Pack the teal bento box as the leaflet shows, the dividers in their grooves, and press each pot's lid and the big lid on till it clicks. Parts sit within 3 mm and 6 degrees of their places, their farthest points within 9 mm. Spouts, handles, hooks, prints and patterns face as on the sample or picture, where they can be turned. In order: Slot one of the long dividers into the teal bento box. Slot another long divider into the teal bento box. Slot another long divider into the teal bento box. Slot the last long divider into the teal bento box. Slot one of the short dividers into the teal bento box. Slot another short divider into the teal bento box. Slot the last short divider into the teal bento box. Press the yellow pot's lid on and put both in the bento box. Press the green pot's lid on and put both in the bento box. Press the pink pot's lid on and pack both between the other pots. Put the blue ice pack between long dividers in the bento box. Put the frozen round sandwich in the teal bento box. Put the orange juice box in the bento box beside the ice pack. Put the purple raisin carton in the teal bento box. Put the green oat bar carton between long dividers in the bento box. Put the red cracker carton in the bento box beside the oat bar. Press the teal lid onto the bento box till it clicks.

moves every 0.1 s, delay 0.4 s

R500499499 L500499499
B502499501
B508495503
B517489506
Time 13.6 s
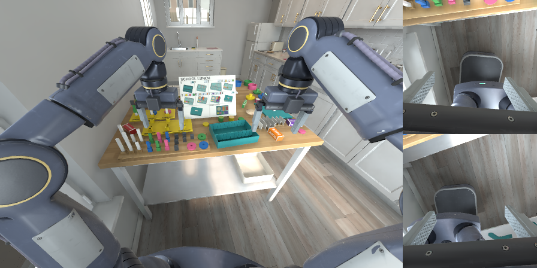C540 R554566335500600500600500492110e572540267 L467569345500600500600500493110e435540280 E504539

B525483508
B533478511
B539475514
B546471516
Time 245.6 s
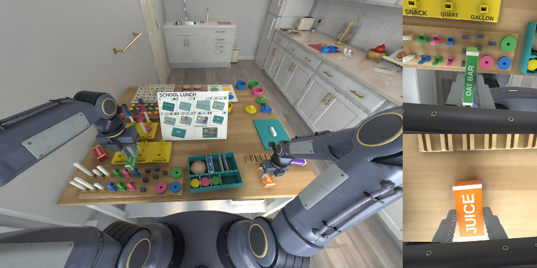C549 R582667326500600500599500512042e578543284 L431613323500600499600500502017e417538248 E498549

hold
R500493499501500500497
R499485499
R499473499
R498465500
R488464502
R476471505
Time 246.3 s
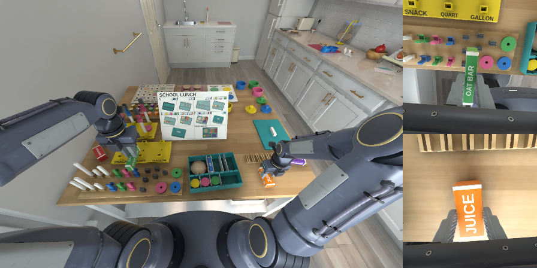C549 R582667326500600500599500512041e578542283 L431613323500600499600500502017e417538248 E498549

R462480510
R452489512
R447496513
R445498513
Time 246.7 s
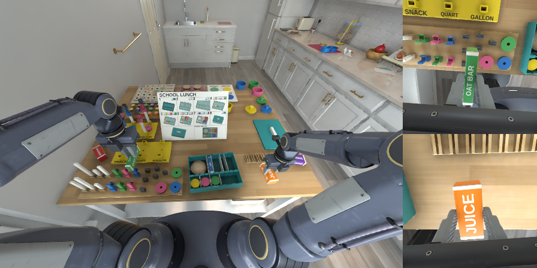C549 R580653327500600501599500512041e577539272 L431613323500600499600500502017e417538248 E498549

R445499513
R446499513
R446500513
R447501513
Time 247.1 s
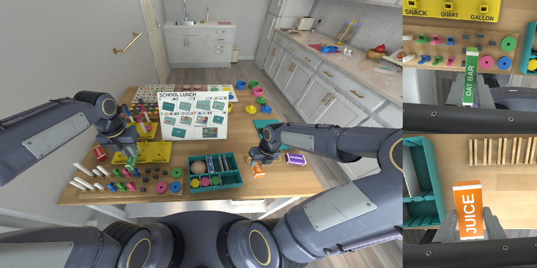C549 R562648332500600500599499512041e574538274 L431613323500600499600500502017e417538248 E498549

R452503512
R459506510
R472508506
R486508503
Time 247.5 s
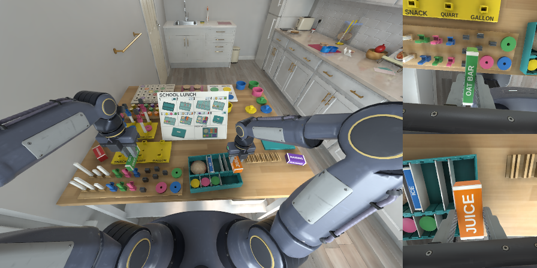C549 R538648338501600500599499512041e566539285 L431613323500600499600500502017e417538248 E498549

R495505501
hold
hold
R501499499500501500500
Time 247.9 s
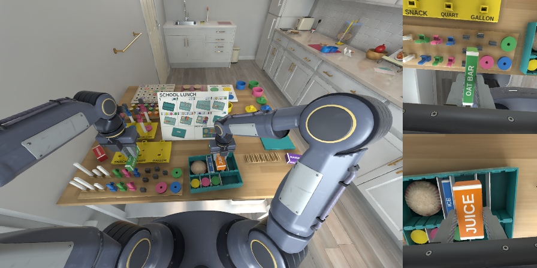C549 R521651342500600500599500512041e557542294 L431613323500600499600500502017e418538247 E498549

hold
hold
R501503499
R501507499
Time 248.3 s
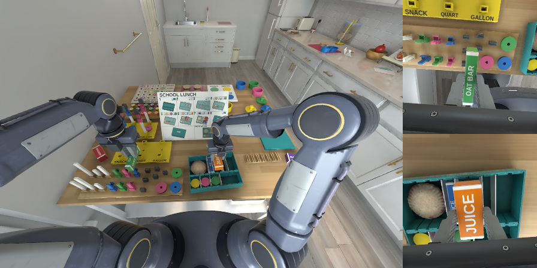C549 R519652343500600500599500512041e556542296 L431613323500600499600500502017e418538247 E498549

R501512499
R501515499
R501516499
R501515499
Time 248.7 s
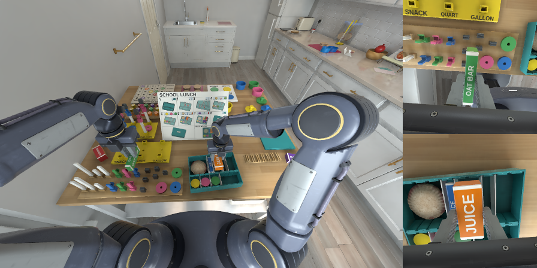C549 R519653343500600500599500511041e555542296 L431613323500600499600500502017e418538248 E498549

R501511499
R500507499500499500507
R500503499
hold
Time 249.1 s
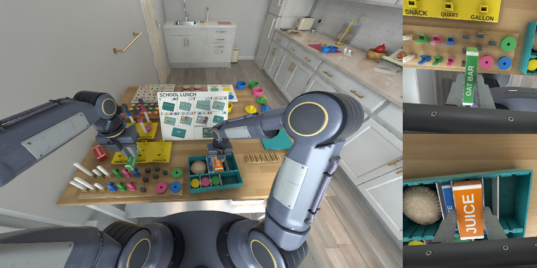C549 R519658343500600500599500512041e553544300 L431613323500600499600500502017e418538247 E498549

hold
hold
hold
hold
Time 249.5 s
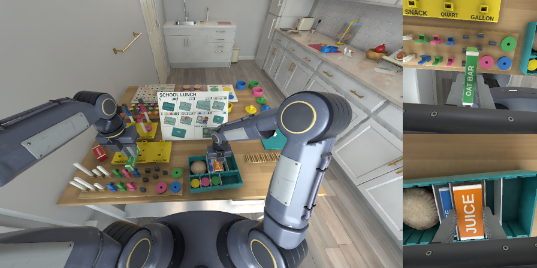C549 R519663343500600500599500512041e552546302 L431613323500600499600500502017e418538247 E498549

hold
R501500499
hold
hold
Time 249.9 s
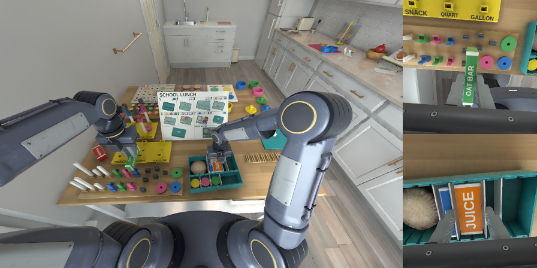C549 R519663343500600500599500512048e552546302 L431613323500600499600500502017e418538247 E498549

hold
R501494499500501500540
R505488499500501500540
R517484500500500500540
R532485501500501500540
R545489503500502501540
R551494504500504500528
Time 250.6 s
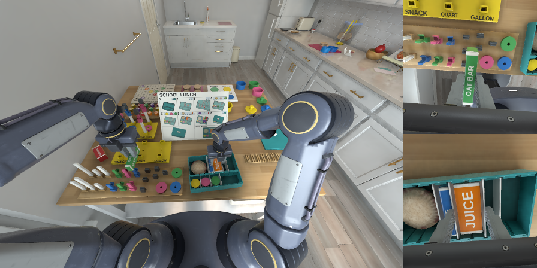C549 R520662343500600500599500512048e553545302 L431613323500600499600500502017e418538247 E498549

R556498505500505500500
R556500504500505500500
R557500504500505500500
R555499504500505500500
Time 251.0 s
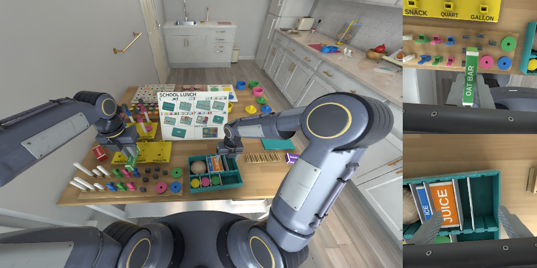C549 R534656344500600500600500510096e561543296 L431613323500600499600500502017e418538248 E498549

R556499504500505499500
R556499504500505499500
R556499504500505500500
R555500504500505500500
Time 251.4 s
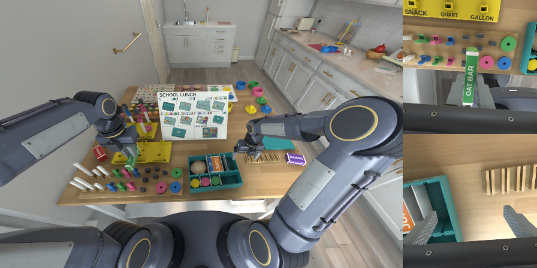C549 R558656346499600500600501502106e570543291 L431613323500600499600500502017e417538248 E498549

R556500504500505499500
R555500504500505499500
R556499504501505500500
R555499504501505500500
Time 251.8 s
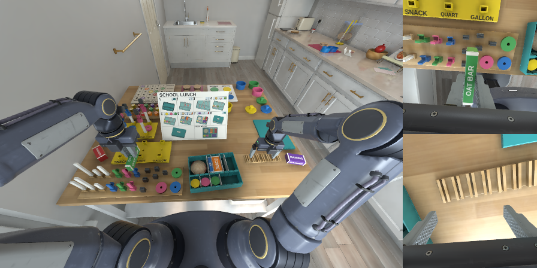C549 R578656348499600500600501496106e577545290 L431613323500600499600500502017e417538248 E498549

R554500504500504499500
R554501504500504499500
R550504504500503500500
R542507503500502500500
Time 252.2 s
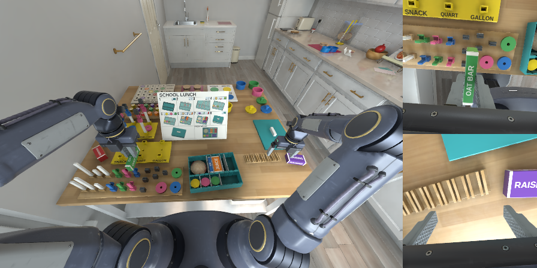C549 R603656350499600500599501488106e583549292 L431613323500600499600500502017e417538247 E498549

R528509502
R514509501
R504505499
R501501499
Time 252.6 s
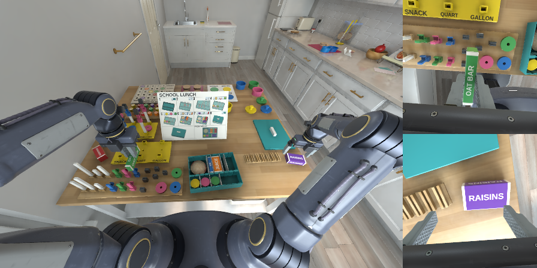C549 R627657352499600500598501483106e590555296 L431613323500600499600500502017e417538248 E498549

hold
hold
hold
hold
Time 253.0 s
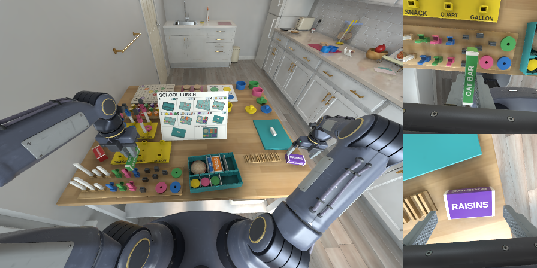C549 R633661353499600500598500482106e594560299 L431613323500600499600500502017e417538247 E498549

R498499499
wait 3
R500502500
R500506500501500500500
R500513500
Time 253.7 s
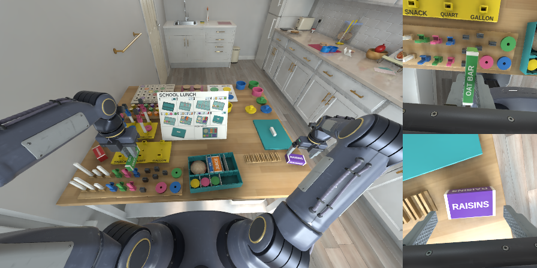C549 R633661353500600500598500482106e594560299 L431613323500600499600500502017e417538247 E498549

R501516500
R501514500
R500509499
R499504499
hold
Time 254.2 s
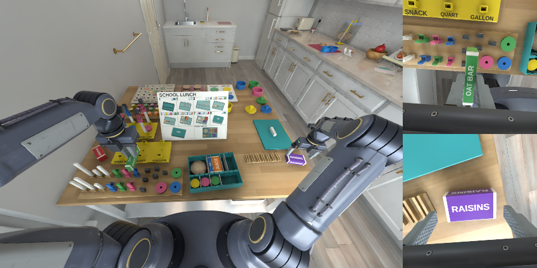C549 R633664353500600500598500482106e595561300 L431613323500600499600500502017e417538248 E498549

hold
R500499499500500499497
hold
hold
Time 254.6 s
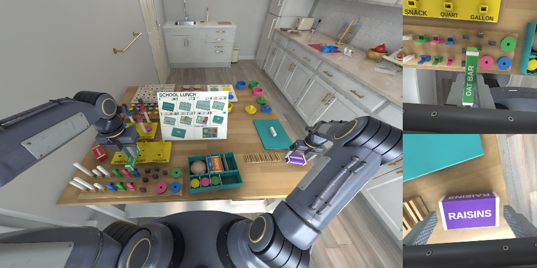C549 R633668353500600500598500482106e596564302 L431613323500600499600500502017e417538247 E498549

hold
R499499499500500500497
hold
R499499499500500500497
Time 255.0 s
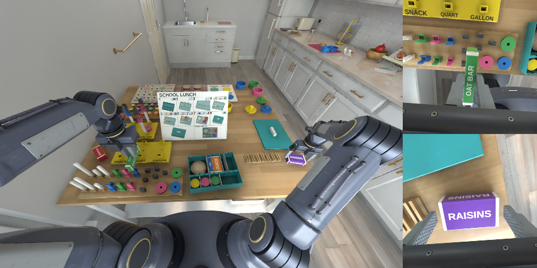C549 R633668353501600500598500482104e595564302 L431613323500600499600500502017e417538247 E498549

hold
R500499499500500500497
hold
R500499499501500500497
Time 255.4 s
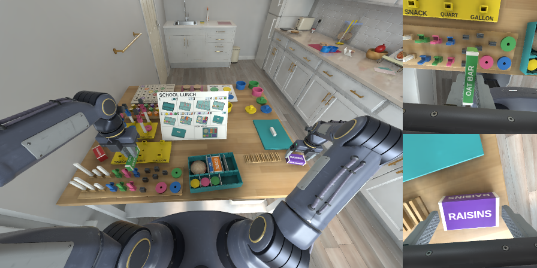C549 R633668353501600500598500482096e595564302 L431613323500600499600500502017e417538247 E498549

hold
R499499499500500500497
hold
R499499499500500500497
